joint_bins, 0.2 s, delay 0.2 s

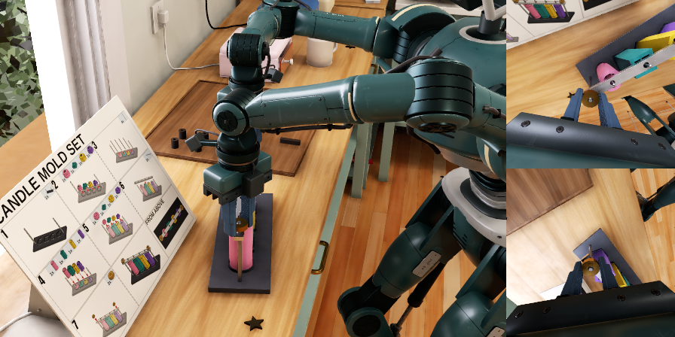R joints 96 33 -87 99 -83 95 -161, 458 -116 137, 0 1 -100, -73 69 1, 29. L joints 122 20 -131 79 -53 72 161, 535 142 140, 0 0 -100, -87 -50 0, 29. Torso joints 368. Base. Camera 733 1017 786, -21 -83 -51, -97 24 0

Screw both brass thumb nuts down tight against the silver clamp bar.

129 128 126 128 129 127 211 46 121 133 141 128 117 135 49 46 128 128 128 128
